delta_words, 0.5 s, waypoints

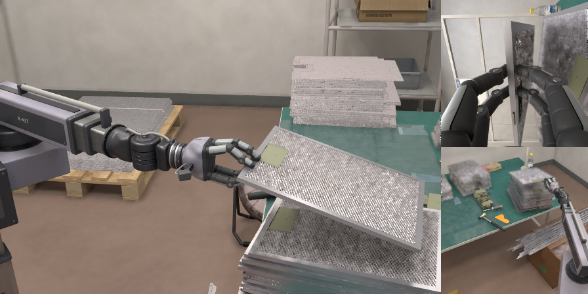R 49 532 1029, 95 0 -33, 0 100 0, 2, tips 19 -10 146, 18 8 145, -18 9 146, -18 -9 148. Camera 872, -1 43 90, 100 3 0

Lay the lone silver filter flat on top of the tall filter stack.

R left 10 up 2 near 31 cw 1 tipright 1 close 2t500535473i500464480m500461476r500548456
